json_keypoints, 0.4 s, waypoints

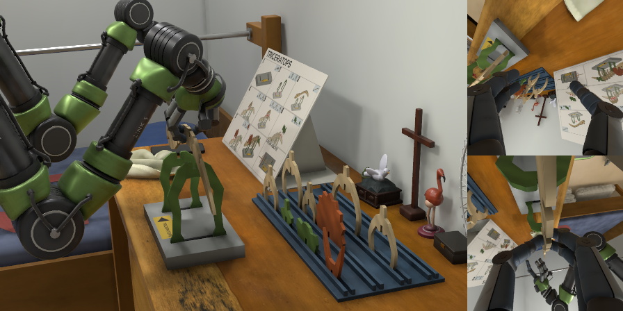R 472 -18 224, -13 60 -79, -99 -6 11, 0, tips 0 -8 143, 12 9 145, -12 9 145. L 537 295 209, 23 -46 -86, 68 70 -20, 79, tips 0 49 145, 12 -48 147, -12 -47 147. Base. Camera 227 -1244 593, 25 91 -32, 96 -28 -4
{"right": {"points": [487.7, -89.2, 318.8, 482.3, -17.0, 222.6, 462.5, -18.3, 224.8], "thumb": [0.0, -8.1, 142.6], "index": [11.5, 8.7, 145.2], "middle": [-11.5, 8.9, 145.3]}, "left": {"points": [509.6, 350.6, 311.4, 570.8, 329.9, 198.7, 503.2, 259.9, 218.7], "thumb": [0.0, 48.9, 145.3], "index": [11.5, -47.8, 146.7], "middle": [-11.5, -47.2, 146.9]}, "base": [0.0, 0.0, 0.000]}

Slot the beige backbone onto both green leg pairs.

{"right": {"points": [487.3, -89.1, 310.7, 480.6, -16.5, 214.9, 460.8, -17.9, 217.3], "thumb": [0.0, 9.1, 133.6], "index": [11.5, -9.2, 136.3], "middle": [-11.5, -9.9, 135.4]}, "left": {"points": [509.9, 350.9, 311.1, 571.3, 330.3, 198.4, 503.3, 259.9, 218.6], "thumb": [0.0, 49.2, 145.2], "index": [11.5, -48.2, 146.7], "middle": [-11.5, -47.6, 146.9]}, "base": [0.0, 0.1, 0.000]}
